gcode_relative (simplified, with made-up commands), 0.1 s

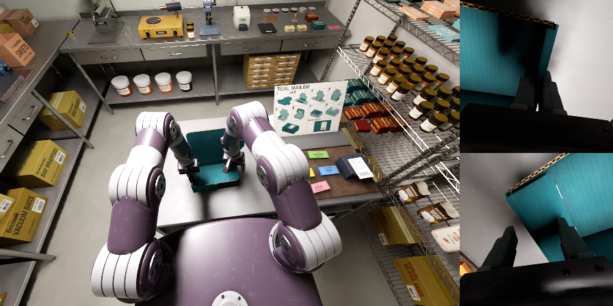R 464 -108 73, -5 -15 -99, 31 94 -15, 63. L 467 119 47, 1 0 -100, -3 100 0, 13. Base. Head -8 56. Camera 13 -10 900, 55 -8 -83, -14 -99 0

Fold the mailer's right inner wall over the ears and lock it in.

T1 G91 G1 X-3.0 Y1.0 Z2.0 A-2.8 B0.8 C-7.1 S78.4
T2 G91 G1 X0.0 Y0.0 Z0.0 A0.0 B0.0 C0.0 S0.2
